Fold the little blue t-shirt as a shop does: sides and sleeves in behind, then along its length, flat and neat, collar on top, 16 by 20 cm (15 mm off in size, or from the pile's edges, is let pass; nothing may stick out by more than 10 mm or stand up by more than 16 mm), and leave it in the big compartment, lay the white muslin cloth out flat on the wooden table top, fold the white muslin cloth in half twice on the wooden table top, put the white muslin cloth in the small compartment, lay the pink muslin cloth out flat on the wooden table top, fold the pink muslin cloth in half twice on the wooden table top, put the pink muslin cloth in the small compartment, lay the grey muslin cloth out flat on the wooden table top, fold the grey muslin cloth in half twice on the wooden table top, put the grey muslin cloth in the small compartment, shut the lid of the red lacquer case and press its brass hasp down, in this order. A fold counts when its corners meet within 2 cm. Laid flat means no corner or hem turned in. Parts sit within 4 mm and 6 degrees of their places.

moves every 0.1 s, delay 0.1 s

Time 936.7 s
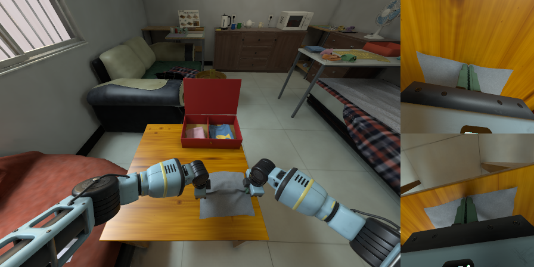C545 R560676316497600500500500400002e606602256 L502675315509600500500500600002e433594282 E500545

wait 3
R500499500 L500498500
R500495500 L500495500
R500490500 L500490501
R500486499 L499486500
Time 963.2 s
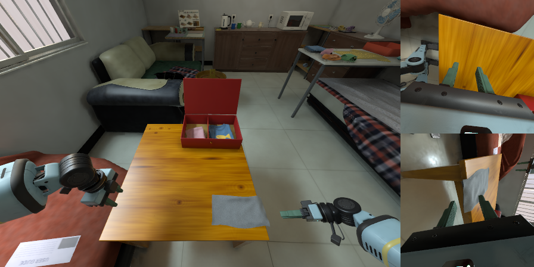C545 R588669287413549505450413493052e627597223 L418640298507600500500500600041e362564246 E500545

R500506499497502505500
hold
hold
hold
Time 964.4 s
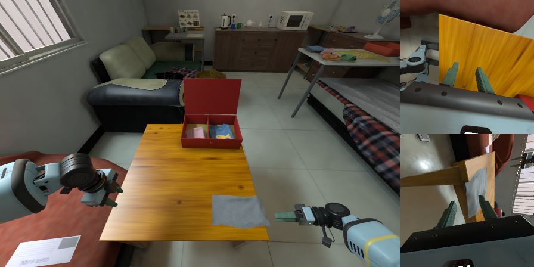C545 R582675286410544506456410499052e623601225 L418640298507600500500500600041e362564246 E500545

R489503500
R488502500
R488502500
R489502500
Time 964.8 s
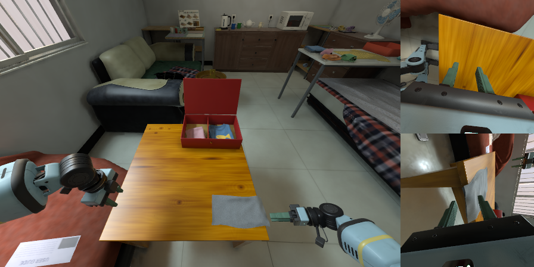C545 R577676286410543506456410498049e621603224 L418640298507600500500500600041e362564246 E500545

R489501500
R490501500500500500497
R492500499
R494500500
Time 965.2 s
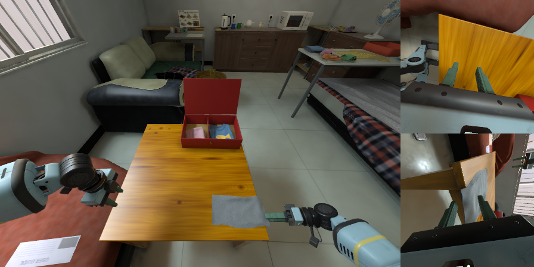C545 R573677286410543506456410498046e621604224 L418640298507600500500500600041e362564246 E500545

hold
hold
R500500500
hold
R500500500500500500492
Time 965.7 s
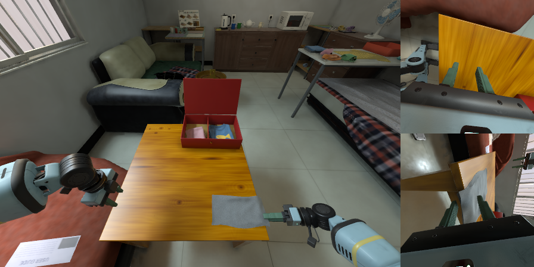C545 R571677286410543506456410498046e621604224 L418640298507600500500500600041e362564246 E500545

hold
R500499500
hold
hold
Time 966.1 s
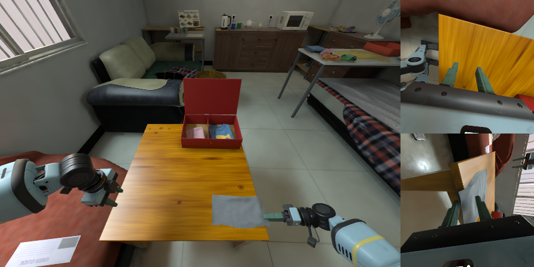C545 R571676286410543506456410498038e621604224 L418640298507600500500500600041e362564246 E500545

R500500500500500500493
hold
R500499500500500500492
hold
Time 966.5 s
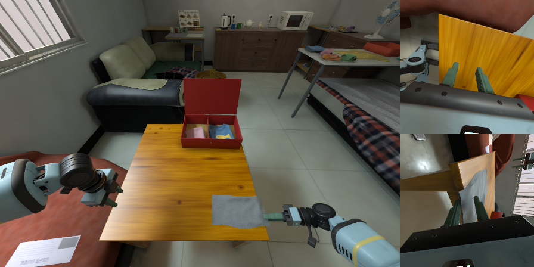C545 R571676286410543506456410498023e621604224 L418640298507600500500500600041e362564246 E500545

hold
R500500500500500500492
R500499500
R500499500500500500493
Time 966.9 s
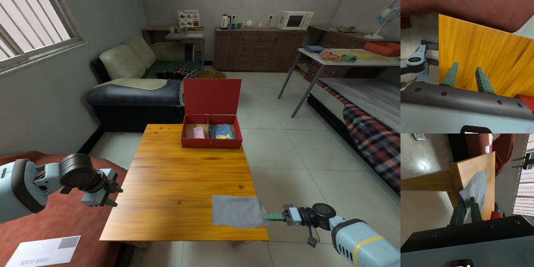C545 R571676286410543506456410498015e621603223 L418640298507600500500500600041e362564246 E500545

R500499500
R500499500500500500503
hold
hold
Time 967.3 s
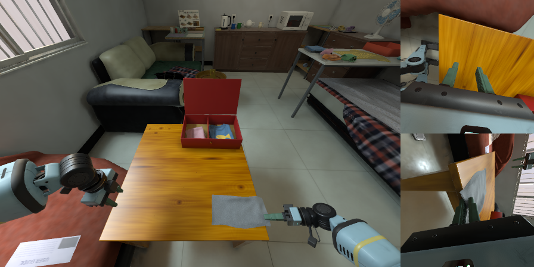C545 R571676286410543506456410498008e621603223 L418640298507600500500500600041e362564246 E500545

R500500500500500500495
hold
hold
hold
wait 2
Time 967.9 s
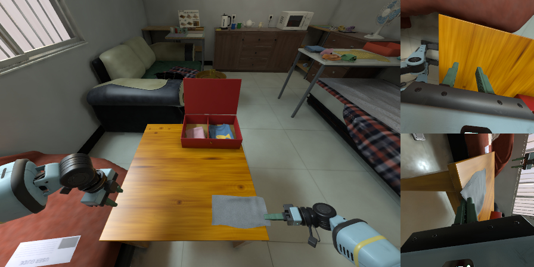C545 R571675286410543506457410498002e621603223 L418640298507600500500500600041e362564246 E500545

R499498500500500498500
R498495500500500496500
R496491499500500494500
R494488499500500492500
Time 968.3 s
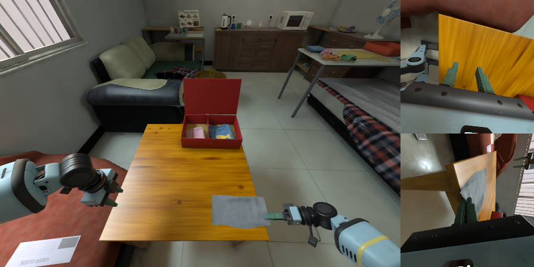C545 R570673286413548506452412498002e624601222 L418640298507600500500500600041e362564246 E500545

R493487499500500491500
R492486499500500491500
R492487499500500492500
R493489500500500492500
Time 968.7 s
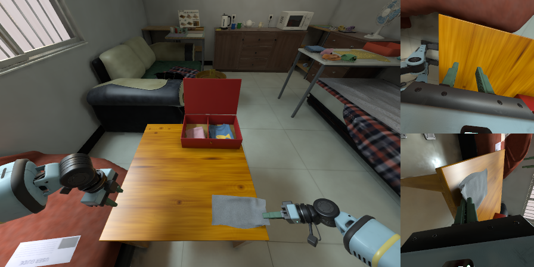C545 R567667286420559507440420498002e630593220 L418640298507600500500500600041e362564246 E500545

R493490500500500491500
R493491499500500490500
R493492500500500491500
R493493500500500491500
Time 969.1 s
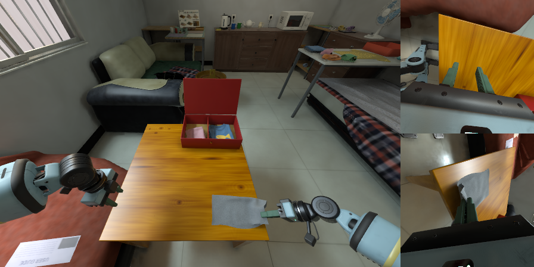C545 R564663286429570507430429498002e634588222 L418640298507600500500500600041e362564246 E500545

R492494500500500491500
R492494499500500490500
R492494499500499490500
R493494499500499491500
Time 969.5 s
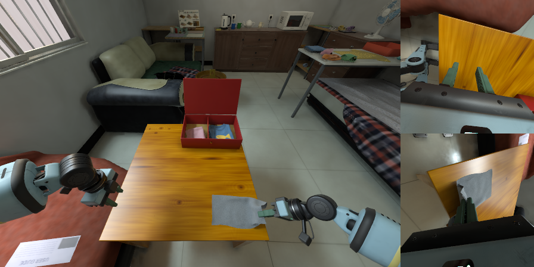C545 R561661286440580507420440497002e635585225 L418640298507600500500500600041e362564246 E500545

R493494499500500491500
R492495499500500491500
R492496499500500491500
R493496499500500491500
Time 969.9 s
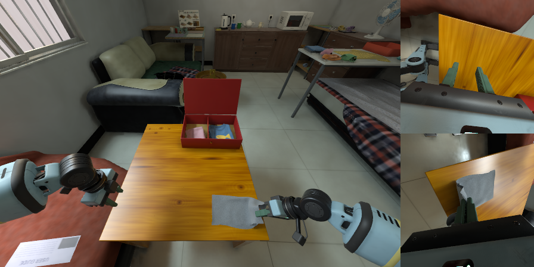C545 R557658286451587507413451497002e633587228 L418640298507600500500500600041e362564246 E500545

R493496499500500490500
R492497499500500490500
R493499500500500491500
R493499500500500491500
